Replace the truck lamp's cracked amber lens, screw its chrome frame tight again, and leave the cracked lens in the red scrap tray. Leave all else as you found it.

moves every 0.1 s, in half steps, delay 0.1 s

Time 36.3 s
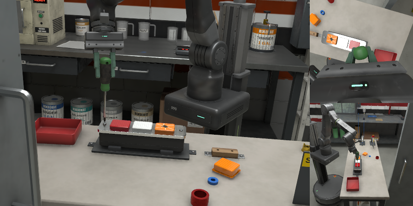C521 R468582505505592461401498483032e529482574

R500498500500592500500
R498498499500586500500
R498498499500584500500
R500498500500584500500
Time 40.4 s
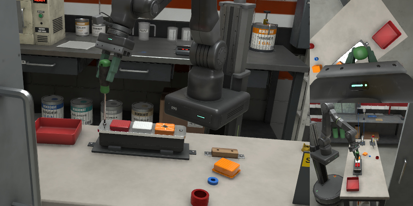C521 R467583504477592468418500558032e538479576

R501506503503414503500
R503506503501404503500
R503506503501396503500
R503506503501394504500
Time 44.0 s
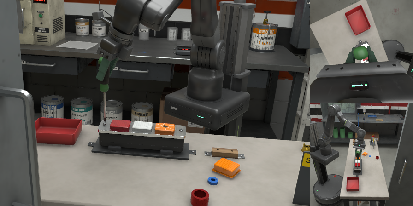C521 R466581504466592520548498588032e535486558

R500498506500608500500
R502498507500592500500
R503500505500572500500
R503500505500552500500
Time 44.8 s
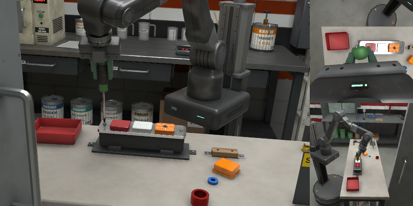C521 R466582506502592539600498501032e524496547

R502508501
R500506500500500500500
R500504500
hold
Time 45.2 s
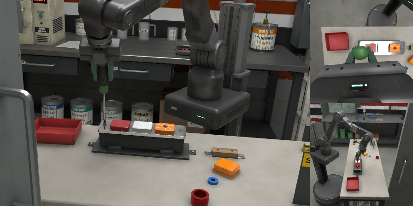C521 R467583506502592540600498500032e523497547

hold
R504504501497478501500
R506506502497454501500
R506504502498432499500
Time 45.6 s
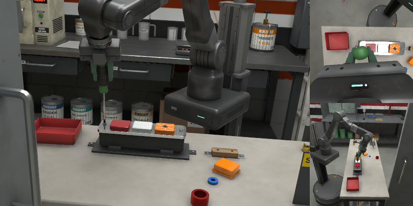C521 R467583506499592540600498506032e524496547

R502504501499414497500
R501504503499402497500
R501504503499394497500
R502506501501390496500
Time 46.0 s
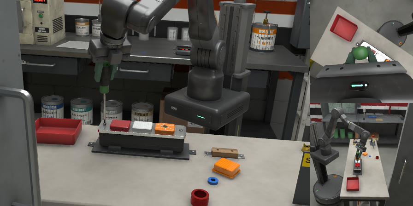C521 R467583505476592531578500562032e532490553

R502506501503390497500
R502506501503390497500
R501506503503392497500
R501506503503398497500
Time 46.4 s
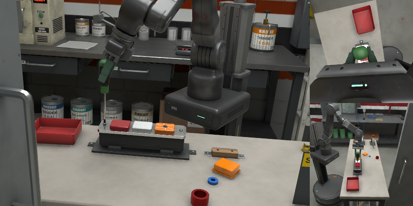C521 R467583505460592504508499600032e538483565

R501506503503404499500
R501506503504410499500
R501506503504414499500
R501506503504416501500
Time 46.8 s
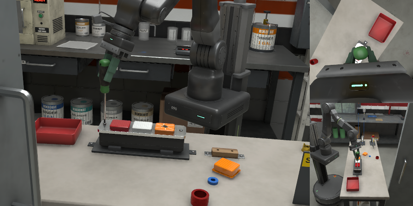C521 R467583504468592476440500580032e539480574

R503506503504416501500
R503506503503416503500
R503506503503412503500
R501506503503404503500
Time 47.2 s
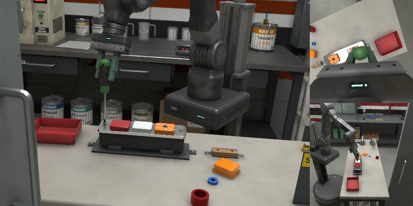C521 R467583504488592462404500529032e536480576

R501506503503396503500
R501506503501392504500
R503506503501390504500
R503506503499390504500
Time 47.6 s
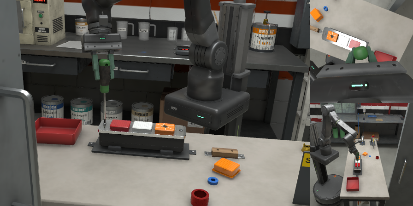C521 R468583504518592464411500455032e525484571

R501506503499394504500
R501506503497400503500
R501506503497412503500
R501506503497428503500
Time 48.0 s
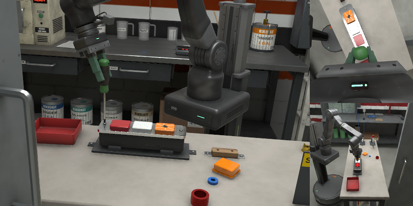C521 R468583505538592488469500405032e516492561

R502502501497450503500
R502494501497476503500
R501488503497500503500
R503486505497528501500
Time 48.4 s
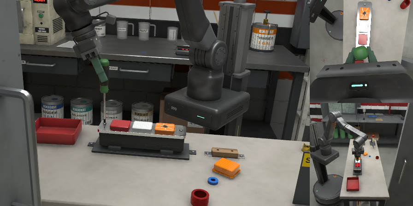C521 R468583505540592502506500400032e514495556

R504492506497552501500
R503496503497574501500
R503496499500592500500
R503498499500604500500
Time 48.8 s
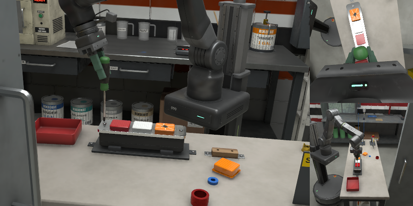C521 R468581506537592487470498405032e517490563

R503498497500608500500
R503498499500610500500
R501498498500610500500
R501498498500604500500
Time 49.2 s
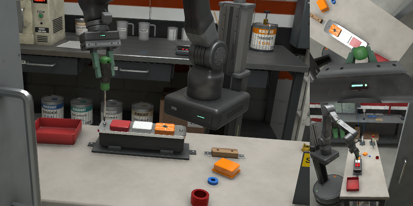C521 R468581505516592464410498456032e527483573

R499498497500598500500
R499498497500592500500
R498498499500586500500
R500498500500584500500
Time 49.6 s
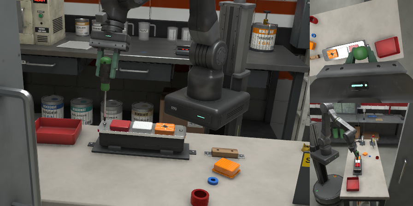C521 R468581504487592463404498529032e537479577

R500498500498584499500
R497498501498584499500
R497500503500588500500
R497498501500594500500
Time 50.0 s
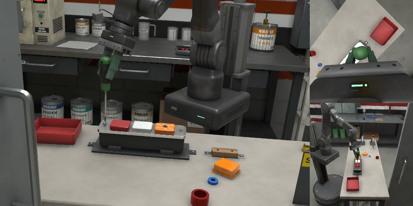C521 R467581504468592478440498580032e540479575

R497498501500598500500
R497500503500606500500
R498500506499612502500
R498498506497612501500
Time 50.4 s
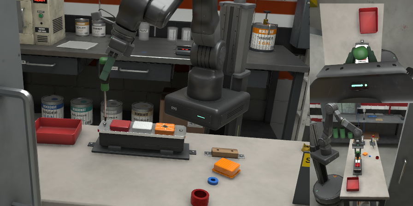C521 R467581504462592506510498599032e538483565

R500498506498612499500
R499500508500612500500
R500500506500606500500
R503498505500590500500
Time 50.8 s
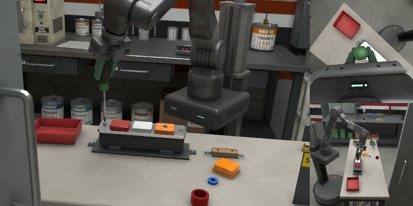C521 R466581505479592533581498558032e531491552

R503498505500570500500
R503500505500548500500
R501502504500530500500
R501504503500514500500
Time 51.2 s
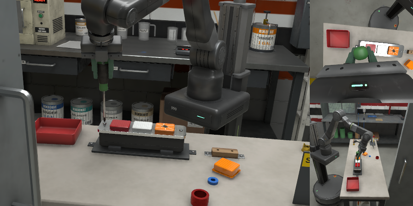C521 R466581506499592539600498507032e525496548

R502506501
R502508501
R502508501
R502506501
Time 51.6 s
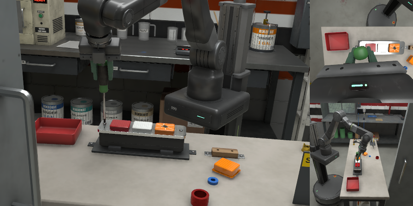C521 R467583506502592539600498501032e524496547

hold
hold
R504506501498478499500
R506506502498454499500
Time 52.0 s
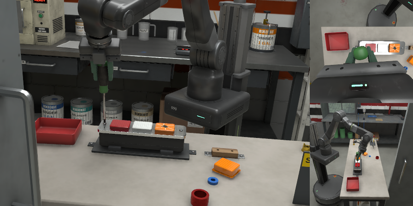C521 R467583506501592540600498503032e523497547

R506506502498432499500
R504506501499416497500
R502506501499402497500
R501506503501394496500
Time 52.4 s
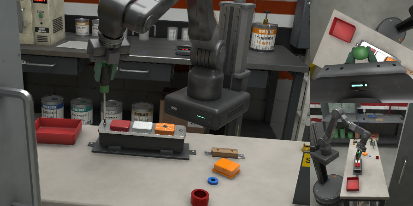C521 R467583505479592534584500554032e530492550

R501506503501390496500
R501506503501390496500
R501506503503390497500
R502506501503392497500
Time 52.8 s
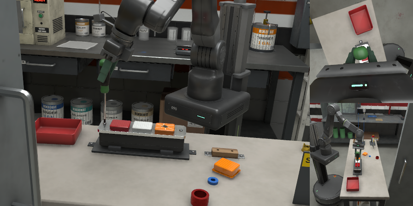C521 R467583505461592507518500598032e537484562

R501506503503398497500
R501506503504404499500
R501506503504410499500
R501506503504414499500
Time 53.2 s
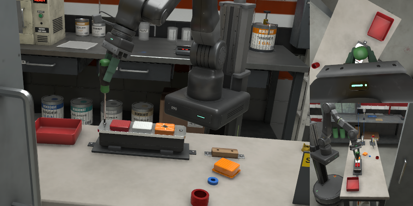C521 R467583504466592479446500584032e540480573

R501506503504416501500
R501506503504416501500
R501506503504416501500
R501506503503412503500
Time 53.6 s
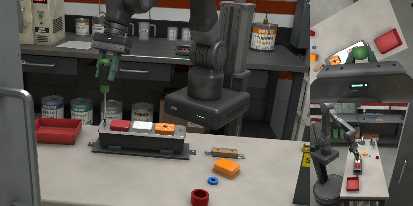C521 R467583504485592463407500536032e537479576

R503506503503404503500
R503506503501396503500
R501506503501392504500
R503506503501392504500
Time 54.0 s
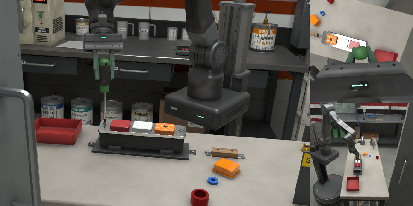C521 R468583504514592463407500464032e528483573

R503506503499390504500
R501506503499392504500
R501506503497400503500
R501506503497412503500
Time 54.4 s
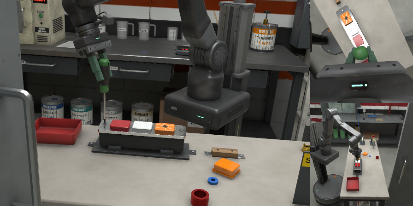C521 R468583505537592484461500408032e518490564

R501506503497428503500
R501502503497450503500
R502494501497476503500
R502488501497500503500
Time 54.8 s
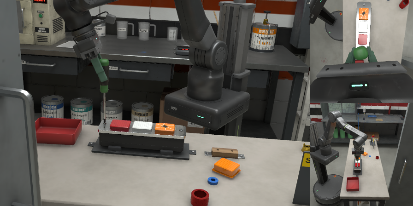C521 R468583505540592502506500400032e514495557

R501488504497528501500
R502492507497554501500
R503496503500574500500
R504496499500590500500
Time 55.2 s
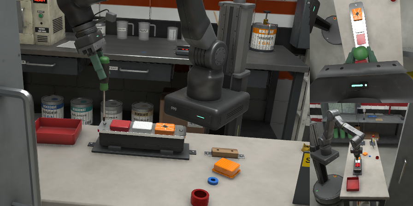C521 R468581506537592490478498402032e516492560

R503498497500602500500
R503496499500610500500
R503498499500612500500
R501498498500608500500
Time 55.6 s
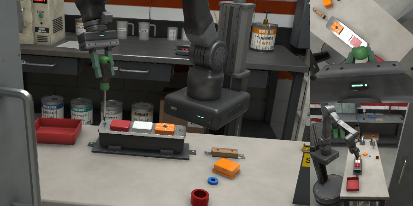C521 R468581505520592466415498447032e524485570

R501498496500604500500
R499498497500598500500
R498498499500592500500
R498498499500586500500
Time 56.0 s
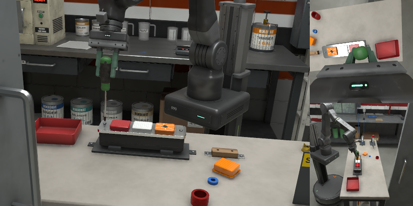C521 R468581504491592462402498521032e535480577

R500498500500584500500
R500498500500584500500
R497498501500584500500
R497500503500588500500
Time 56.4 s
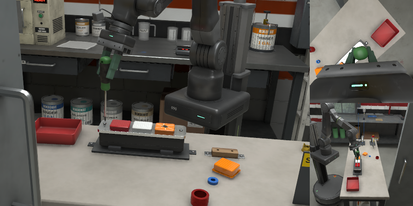C521 R468581504470592476433498575032e540479576

R497500501500594500500
R497498501497598501500
R497498503497606501500
R498498506500612500500
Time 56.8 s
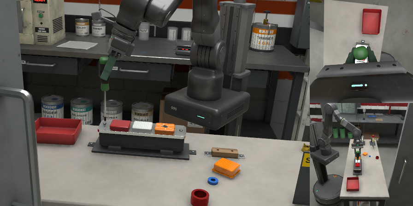C521 R467581504461592501499498600032e539482568

R498500506500612500500
R500500506500612500500
R500498506500612500500
R502498507500606500500
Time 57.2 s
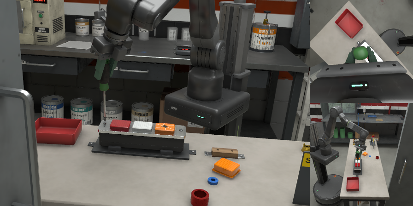C521 R466581505476592530575498566032e533489555

R502498507500590500500
R503498505499570502500
R503500503499550502500
R501502503500530500500
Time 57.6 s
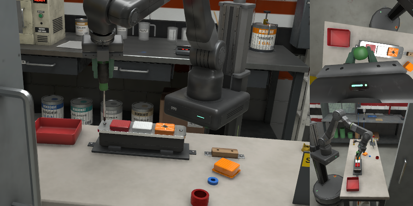C521 R467581506497592539599498510032e526495548

R501504503500514500500
R501508503
R501510503
R501508503
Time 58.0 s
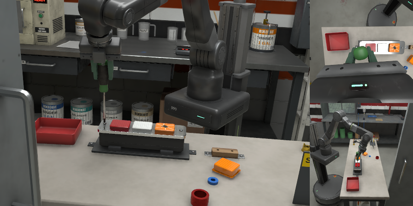C521 R467582506501592539600498500032e524496547

hold
hold
R502506501500476500500
R504506499500452500500
R506504502498432499500
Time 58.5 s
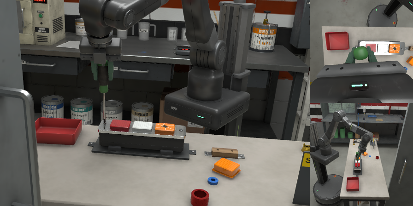C521 R467583506499592539600498507032e524496547

R503504503499414497500
R501504503499400496500
R502504501501394496500
R502506501501390496500
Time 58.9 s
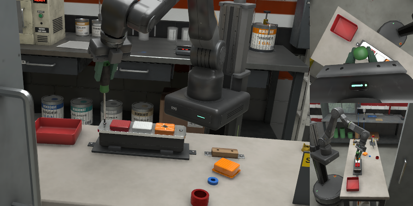C521 R467583505475592531578500563032e532490553

R502506501501388496500
R501506503501390496500
R501506503503392497500
R501506503503398499500
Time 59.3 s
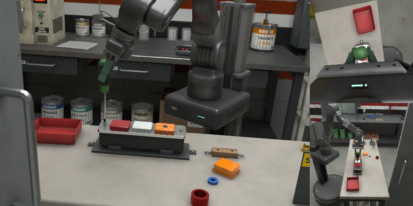C521 R467583505460592503507500600032e538483565

R501506503504404499500
R502506501504410499500
R502506501504414501500
R503506503504416501500
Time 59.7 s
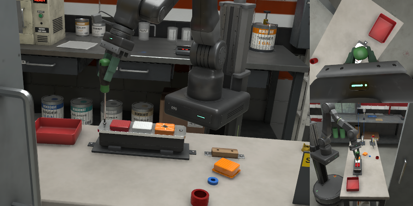C521 R467583504469592476439500579032e539480574

R501506503504416501500
R501506503504416501500
R501506503503412503500
R503506503503404503500
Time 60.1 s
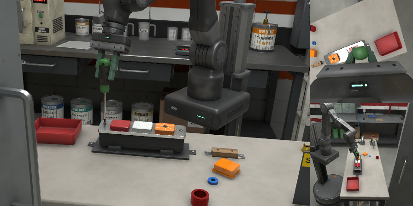C521 R467582504489592462404500528032e535480576

R503506503501398503500
R503506503501392504500
R503506503501390504500
R501506503499390504500
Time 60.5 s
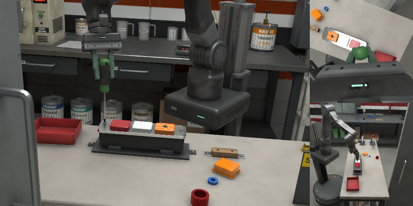C521 R468582504518592465411500454032e525484571

R501506503499390504500
R501506503497390503500
R501506503497392503500
R501506503497398503500
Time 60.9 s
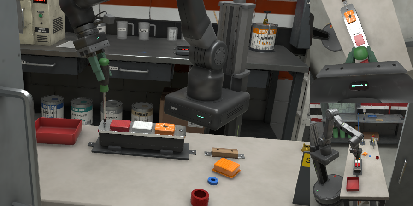C521 R468582505539592489473500404032e516492561

R503506503495408503500
R503506503496426501500
R502506501497446501500
R502506501497472501500
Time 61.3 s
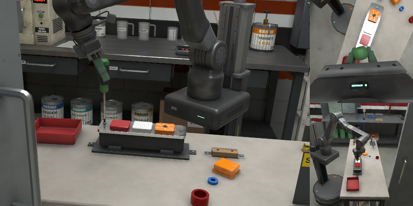C521 R468582506537592515539499408032e514497552

hold
hold
hold
R501496503
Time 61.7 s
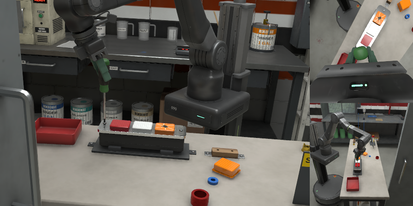C521 R468582506535592519550499413032e515498551

R501486503
R501476504497510501500
R508472502497520501500
R540474498500516500500
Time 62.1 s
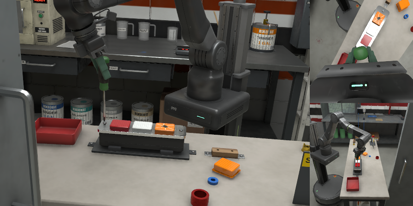C521 R468580506535592517547499412032e515497552

R579478490504508501500
R614486474512510508500
R628496462522522516500
R613506450531548527500
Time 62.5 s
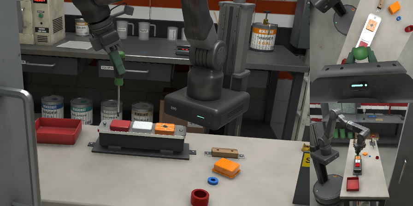C521 R483576503534592517538503408032e525491555

R586512444535574534500
R558516443530588537500
R540518448525590540500
R525518456523592539500
